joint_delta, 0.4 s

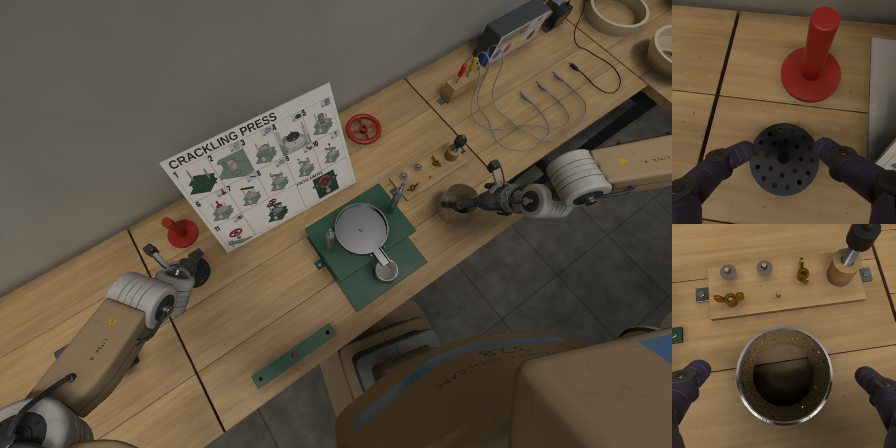R joints 103 46 -124 127 -54 -37 -111, 414 -281 114, 50 3 -87, 6 -100 0, 114, tips 0 -66 146, 0 65 147. L joints 97 57 -123 97 -45 -29 -122, 491 461 85, 49 21 -84, 40 -92 0, 46, tips 0 32 146, 0 -31 147. Torso joints 512. Base. Camera 208 169 855, 31 -13 -94, -34 -94 1

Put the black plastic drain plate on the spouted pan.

R500500500500500500500501t500501500i500500500 L478492496486523489497502t500500500i500499500 B500500500
